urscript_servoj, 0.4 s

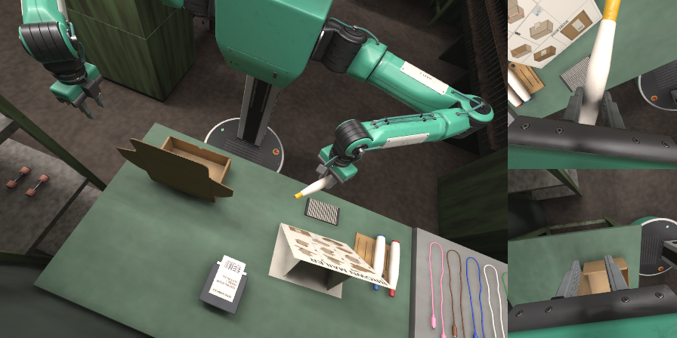R joints 108 64 -102 110 -82 91 -48, 534 -354 283, 1 -1 -100, -100 -6 0, 38. L joints 95 78 -97 135 79 -91 16, 420 369 216, 12 14 -98, -63 -75 -18, 28. Torso joints 650. Base. Camera 812 154 864, -46 -3 -89, -36 92 15
servoj([1.8768, 1.1170, -1.7836, 1.9215, -1.4386, 1.5879, -0.8376]) # right
rq_move(167) # right
servoj([1.6549, 1.3658, -1.6889, 2.3535, 1.3770, -1.5811, 0.2873]) # left
rq_move(189) # left
set_torso([0.650])
set_base([0.000, 0.000, 0.0000])

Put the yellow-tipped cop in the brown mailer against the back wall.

servoj([1.8809, 1.1182, -1.7813, 1.9220, -1.4349, 1.5922, -0.8379]) # right
servoj([1.6184, 1.0050, -1.6985, 2.3763, 1.3026, -1.5854, 0.4251]) # left
rq_move(194) # left
set_torso([0.648])
set_base([0.000, 0.000, 0.0002])
